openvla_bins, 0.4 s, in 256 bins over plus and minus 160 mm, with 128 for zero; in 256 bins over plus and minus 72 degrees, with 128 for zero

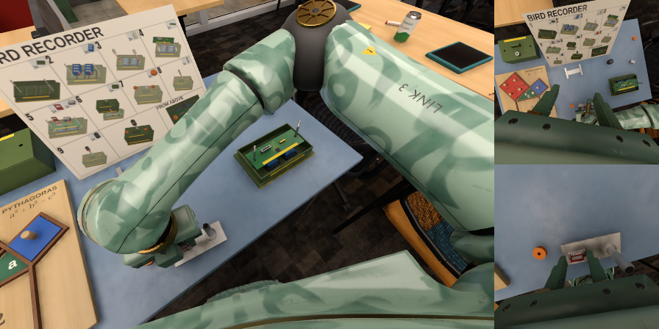R -136 166 402, 1 54 84, 88 -40 25, 37. L -266 -149 137, -6 22 97, 98 -15 10, 64. Base. Camera 468, 0 -54 -84

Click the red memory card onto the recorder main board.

128 128 129 128 128 128 85 128 128 128 128 128 128 148 128 128 128
